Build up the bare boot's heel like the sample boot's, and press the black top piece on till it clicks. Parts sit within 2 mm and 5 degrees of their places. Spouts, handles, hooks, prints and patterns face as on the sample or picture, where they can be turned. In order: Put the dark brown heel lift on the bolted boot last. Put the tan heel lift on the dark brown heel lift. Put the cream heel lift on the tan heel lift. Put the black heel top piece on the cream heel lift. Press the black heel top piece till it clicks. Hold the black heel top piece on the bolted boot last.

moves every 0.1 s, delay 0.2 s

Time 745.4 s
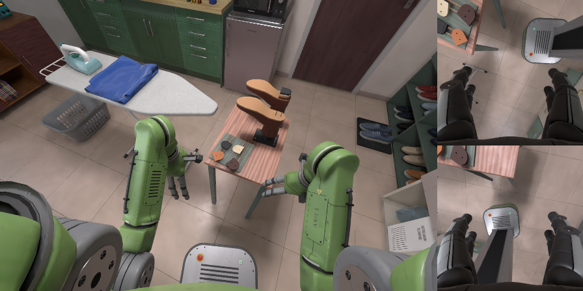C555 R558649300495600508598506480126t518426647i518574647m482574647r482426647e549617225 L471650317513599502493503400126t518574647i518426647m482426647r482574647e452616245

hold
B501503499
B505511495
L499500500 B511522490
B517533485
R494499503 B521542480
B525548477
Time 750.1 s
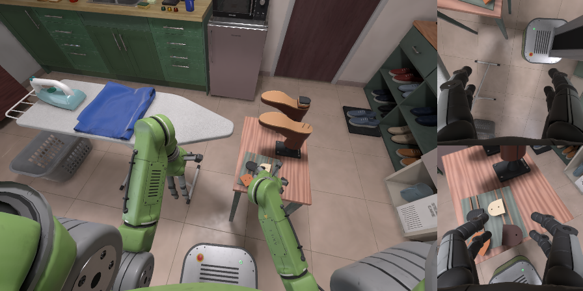C555 R557679328538575554582500443072t518456647i518544647m482544647r482456647e556639222 L471649317513599502493503400126t518574647i518426647m482426647r482574647e452616245

R499502499503502498500
R500501499
hold
hold
hold
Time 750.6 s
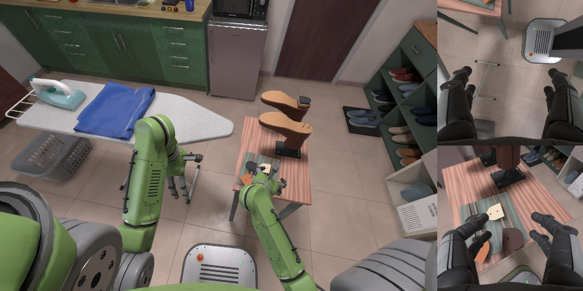C555 R557680329545568558579500438072t518456647i518544647m482544647r482456647e558640222 L471649317513599502493503400126t518574647i518426647m482426647r482574647e452616245

hold
R501503499
R501507498
R501511498
R502515498
R502519498500499500500
R502520498
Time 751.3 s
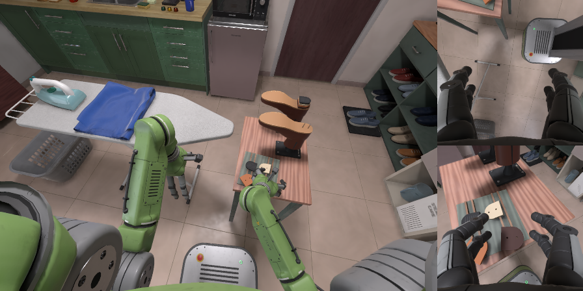C555 R557684328545568558579500438072t518456647i518544647m482544647r482456647e558640221 L471649317513599502493503400126t518574647i518426647m482426647r482574647e452616245

R501519498
R501517499
R500513499
R500508499
R500504499
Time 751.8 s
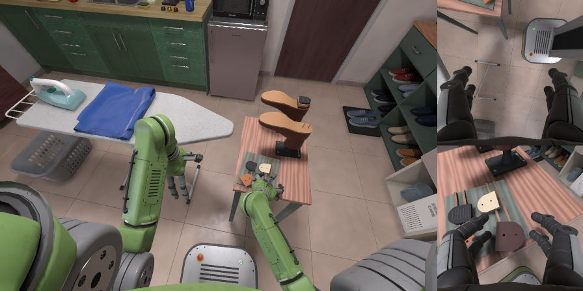C555 R558694328544568558579500439072t518456647i518544647m482544647r482456647e558641220 L471649317513599502493503400126t518574647i518426647m482426647r482574647e452616245

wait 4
Rt500502500i500497500m500497500r500502500
Rt500508500i500492500m500492500r500508500
Rt500503500i500496500m500496500r500504500
Rt500512498i500482497m500482497r500518497
Rt500503500i500497500m500497500r500503500
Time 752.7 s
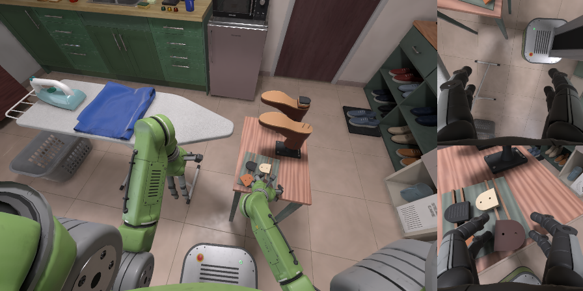C555 R558696327544568558579500439067t518458647i518542647m482542647r482458647e558642220 L471649317513599502493503400126t518574647i518426647m482426647r482574647e452616245

Rt500504499i500495499m500495499r500506499
R500499500t500510498i500486498m500482497r500518497
R500496500t500501500i500501500m500498500r500502500
R500492500i500504501m500498501r500502500
R500486499
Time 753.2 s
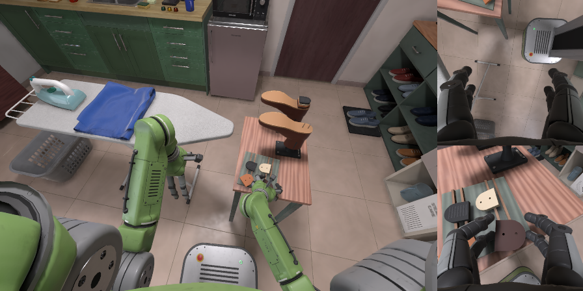C555 R558696327544568558579500439046t518468646i518530645m482535646r482465646e558642220 L471649317513599502493503400126t518574647i518426647m482426647r482574647e452616245

R500479499m500497500
R500475500m500496500r500503500
R500477500
R500483500m500495499r500504500
R500490500
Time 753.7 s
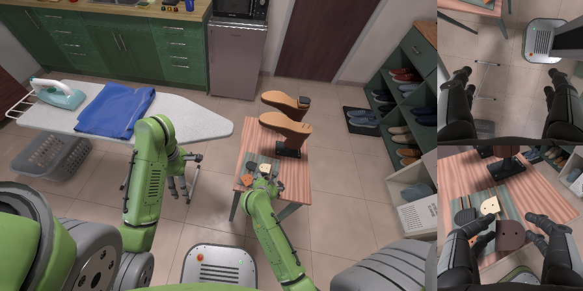C555 R558687327544569558579500439051t518467646i518534646m482536647r482465647e559641220 L471649317513599502493503400126t518574647i518426647m482426647r482574647e452616245

R500495499m500495499
hold
Rm500495499r500506499
hold
R500499500
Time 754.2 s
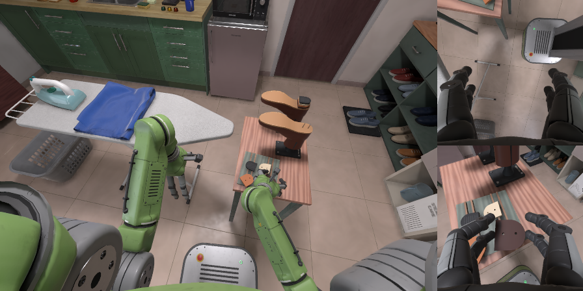C555 R558682327544568558579500439051t518467646i518534646m482535647r482464647e559640220 L471649317513599502493503400126t518574647i518426647m482426647r482574647e452616245

R500496501r500506499
R502492503m500494499r500507499
R505485508
R508477514500499500500
R513470521r500507499
R517465526m500493499r500508499
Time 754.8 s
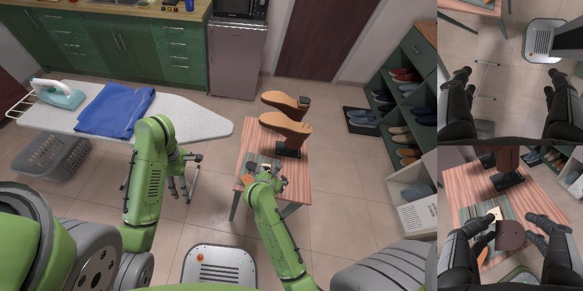C555 R559677330544569558579500439051t518467646i518534646m482535647r482465647e558640221 L471649317513599502493503400126t518574647i518426647m482426647r482574647e452616245

R519463529500499499500
R521463530500498499500
R523463530500497500500r500508499
R524464530500496501500m500492499
R526466530500495501500r500509499
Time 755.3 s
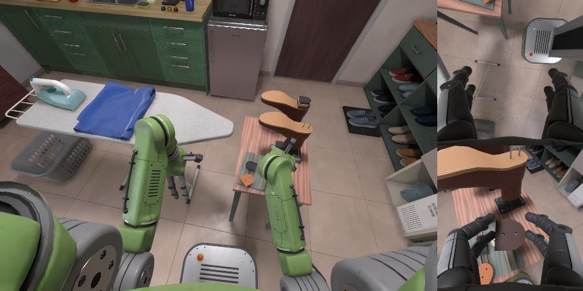C555 R570658345543569559581500442051t518467646i518534646m482535647r482465647e552639234 L471649317513599502493503400126t518574647i518426647m482426647r482574647e452616245

R528469529499494500500
R530472528499492500500
R531476526499489501500m500491499
R531485520500487500500
R529494514502486499500
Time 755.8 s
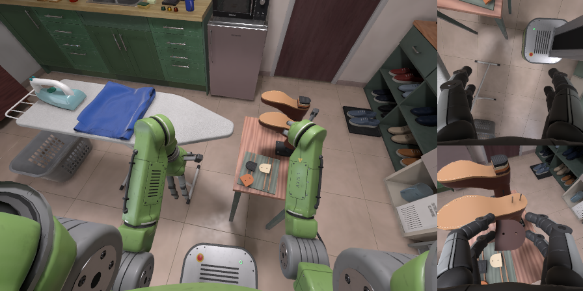C555 R585642362534570562588500452051t518467646i518534646m482535647r482465647e553634254 L471649317513599502493503400126t518574647i518426647m482426647r482574647e452616245

R522502507503487499500r500510498
R514506502503489499500
R507507500503493500500m500490498
R502506499501496500500
R500503499
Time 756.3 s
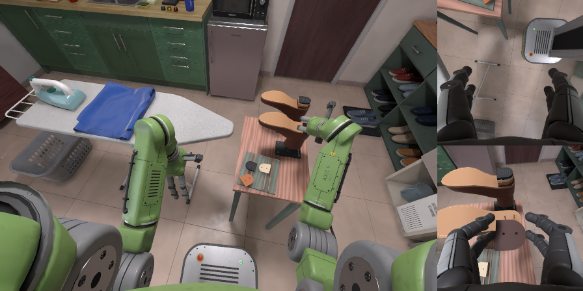C555 R596641368519568570596500474051t518467646i518534646m482535647r482466647e559633260 L471649317513599502493503400126t518574647i518426647m482426647r482574647e452616245

Rm500489498
hold
R500499499
hold
Rr500510498
Rm500488498
Rr500511498
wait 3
R499498498
Rm500487498
hold
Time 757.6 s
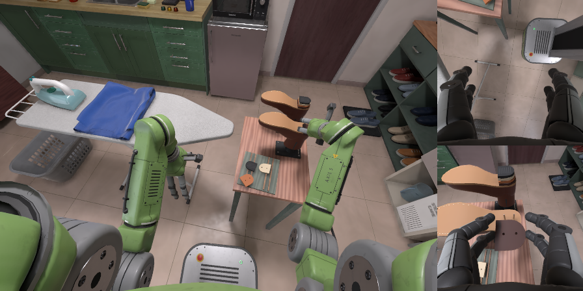C555 R597643368518568571597500476051t518467646i518534646m482535647r482466646e560633259 L471649317513599502493503400126t518574647i518426647m482426647r482574647e452616245

hold
R500500503r500512498
R501500507
R503500512
R504501516m500486497
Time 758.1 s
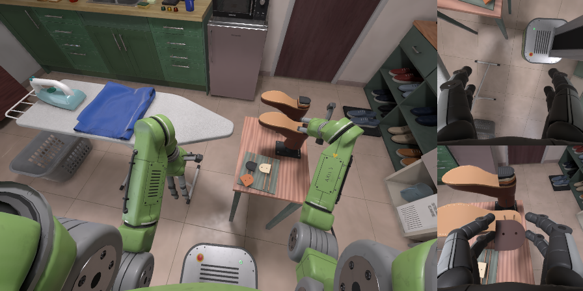C555 R597643369518568571597500476051t518467646i518534646m482535647r482466647e560633260 L471649317513599502493503400126t518574647i518426647m482426647r482574647e452616245

R503501518
R503500518
R503500513501500499500
R502499508r500513498
R501499503
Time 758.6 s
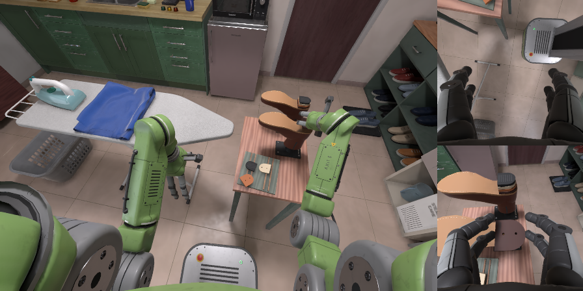C556 R599643378518568571597500476051t518467646i518534646m482534646r482465647e562631267 L471649317513599502493503400126t518574647i518426647m482426647r482574647e452616245

R500501500
R499502499
R499502499m500486498
R499503499r500514498
R500504499
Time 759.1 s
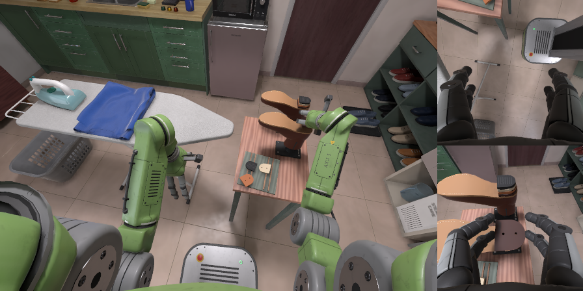C555 R599644380518568571597500476051t518467646i518534646m482534646r482465647e563631269 L471649317513599502493503400126t518574647i518426647m482426647r482574647e452616245

R500503499
R500503498
hold
Rr500515497
hold
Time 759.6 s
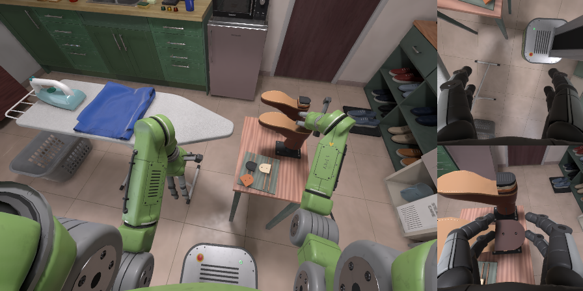C556 R599647380518568571597500476051t518467646i518534646m482534647r482465647e562632268 L471649317513599502493503400126t518574647i518426647m482426647r482574647e452616245

hold
R499501499m500485497
R499503499
R500506499r500515497
R500508499
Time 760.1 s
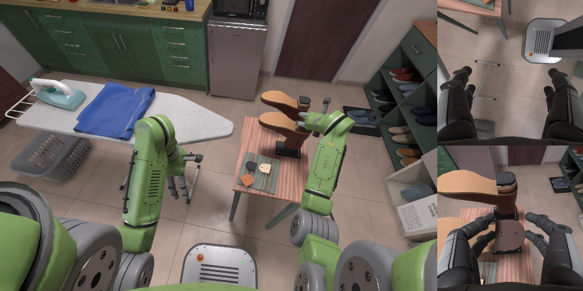C556 R599647380518568572597500476051t518467646i518534646m482534647r482465647e562632268 L471649317513599502493503400126t518574647i518426647m482426647r482574647e452616245

R499507499
R499504499r500516497
hold
hold
hold
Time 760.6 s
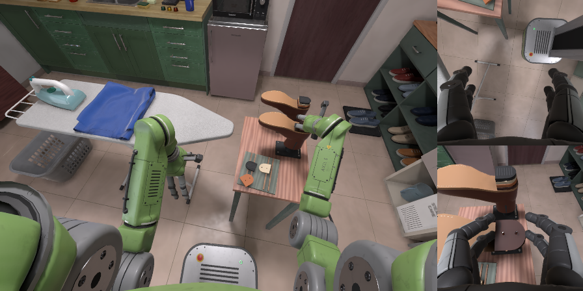C556 R599651380518568571597500476051t518467646i518534646m482534647r482466647e562633267 L471649317513599502493503400126t518574647i518426647m482426647r482574647e452616245

Rt500494500i500506500m500490497r500510497
Rt500488500i500511500m500497499r500503499
Rt500486500i500513500m500503499r500498499
Ri500510500m500505500r500495500
Rm500507500r500494500
Rm500509500r500491500
Rm500508500r500491500
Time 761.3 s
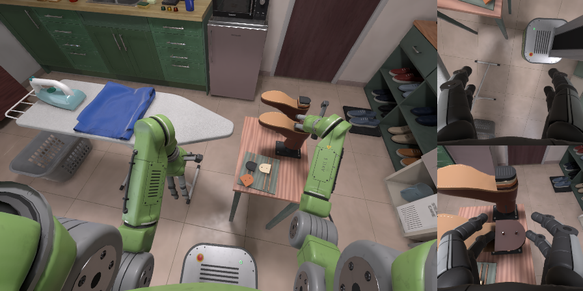C556 R599651380518568572597500476077t518453647i518546647m482537646r482463646e562633267 L471649317513599502493503400126t518574647i518426647m482426647r482574647e452616245

Rm500506500
hold
hold
R500498499
R499494499501500500500
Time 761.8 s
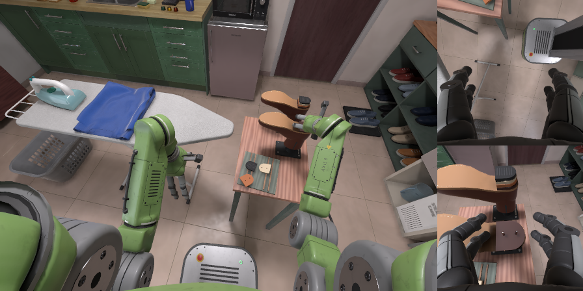C555 R599650380518568572597500476080t518452646i518548647m482547646r482453646e562633267 L471649317513599502493503400126t518574647i518426647m482426647r482574647e452616245

R497486500503499499500
R494476501504499498500
R485469500505498498500
R472467499506496498500
R462476494506495497500
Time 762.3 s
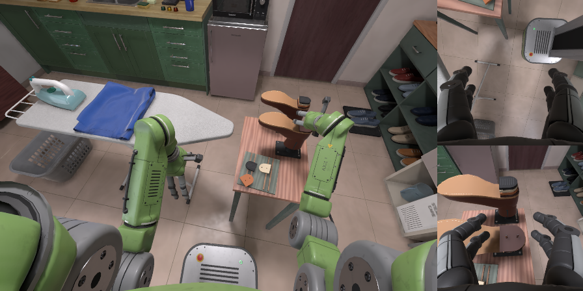C556 R597643381518564575597499477080t518452646i518548647m482547646r482453646e561632267 L471649317513599502493503400126t518574647i518426647m482426647r482574647e452616245

R455490487505496496500
R454505480505498496500
R456515477506500495500
R460520475507500494500
R464523474509500493500
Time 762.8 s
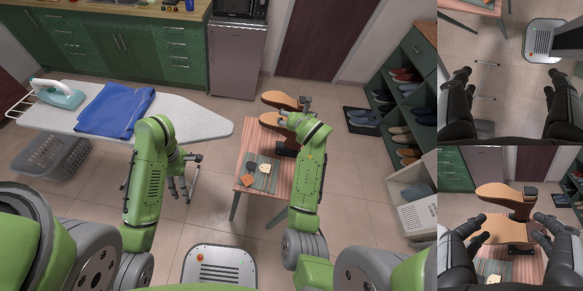C555 R576637375518555582598494482080t518452646i518548647m482547646r482453646e555635257 L471649317513599501493502400126t518574647i518426647m482426647r482574647e452616245

R468526475511499493500
R471528475513497493500
R473528474514494493500
R474528474516490494500
R476529475516487496500
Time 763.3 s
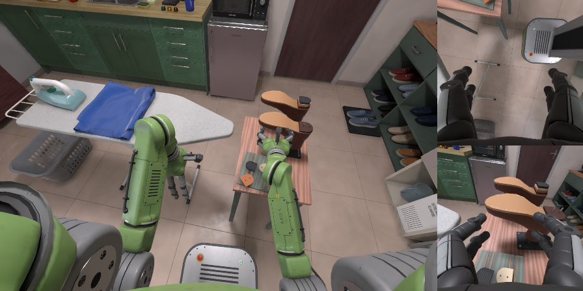C555 R557650362522535591597485482080t518452646i518548647m482547646r482453646e552642232 L471649317513599501493502400126t518574647i518426647m482426647r482574647e452616245

R477531474514483497500
R480528478508483499500
R487519485502488500500
R494512492499492501500
R495509494498494501500
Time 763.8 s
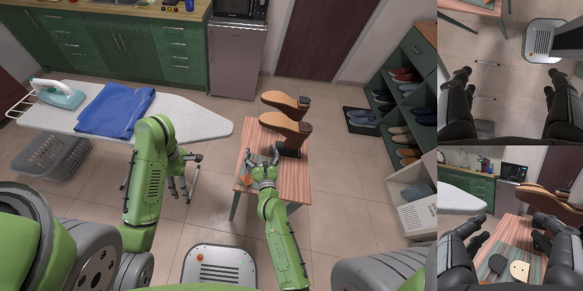C555 R544664349499514599598481504080t518452646i518548647m482547646r482453646e554643213 L471649317513599502493503400126t518574647i518426647m482426647r482574647e452616245

R496506494499494501500
R496506494499494500500
R495505494498494500500
R495506494498494501500
R494508493495493501500
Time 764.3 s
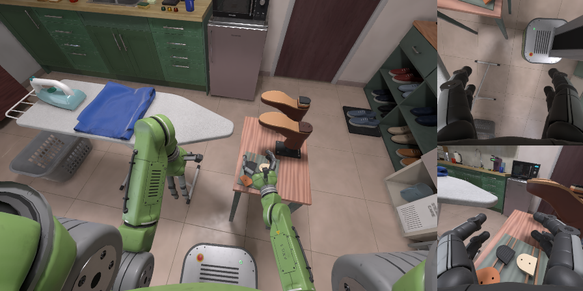C555 R541669346487517598597482516080t518452646i518548647m482547646r482453646e552630213 L471649317513599502493503400126t518574647i518426647m482426647r482574647e452616245

R493508493491492501500e495478507
R493508493489491501500e494489502
R494510492488491501500e494498501
R494511492484491500500e496499503
R493511493479491498500e498496508
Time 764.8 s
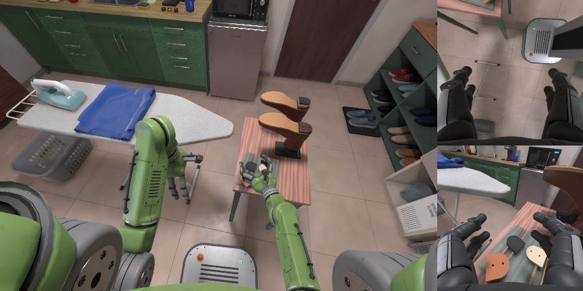C555 R538675342473530591594487532080t518452646i518548647m482547646r482453646e550622216 L471650317513599502493503400126t518574647i518426647m482426647r482574647e452616245

R495512493476492497500
R497512494478493496500e502494516
R498509496483495495500e503502513
R499505499489498496500e502503509
R499502499494499498500e502501506
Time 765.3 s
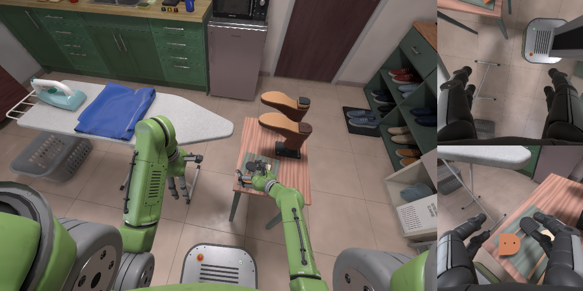C555 R534682338463562569587498549080t518452646i518548647m482547646r482453646e549619221 L471650317513599502493503400126t518574647i518426647m482426647r482574647e452616245

R499501499497499499500
hold
hold
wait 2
R500502499t500506500i500495500m500495500r500505500
R500506499
